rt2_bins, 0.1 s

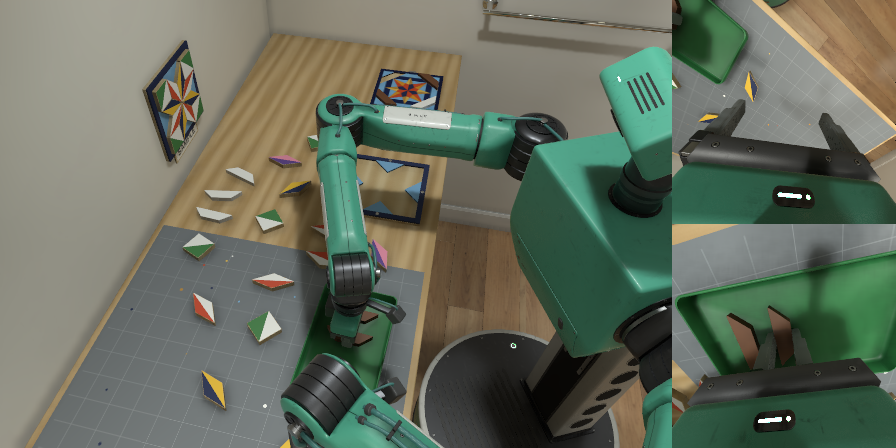R 506 -52 21, 0 0 -100, 48 88 0, 24. L 609 229 211, 0 0 -100, 0 100 0, 110. Base. Camera 645 460 975, -14 -64 -76, -97 22 -1

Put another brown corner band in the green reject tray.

0 128 128 127 128 128 128 148 128 128 128 128 128 128 0 128 128 128
